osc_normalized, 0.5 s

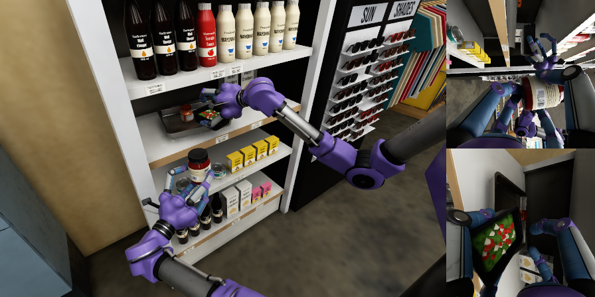R 753 -381 1051, 86 -27 -43, 1 -84 55, 100, tips 0 -82 179, 38 0 173, 0 37 173, -58 11 178. L 640 -98 935, 0 -99 14, 71 10 70, 46, tips 0 56 178, 9 0 176, -2 -10 177, -57 -1 178. Camera 317 336 1446, 38 -71 -59, -89 -46 -2

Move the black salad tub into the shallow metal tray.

[0.311, -0.504, -0.075, 0.049, -0.025, -0.492, 0.13, 0.000, 0.000, 0.000, 0.000, 0.000, 0.000, 0.000, 0.000, 0.000, 0.000, 0.000, 0.000, 0.000, 0.000, 0.000, 0.000, 0.000, 0.000, 0.67, 0.000, 0.000, 0.000, 0.000, 0.000, 0.000, 0.000, 0.000, 0.000, 0.000, 0.000, 0.000]
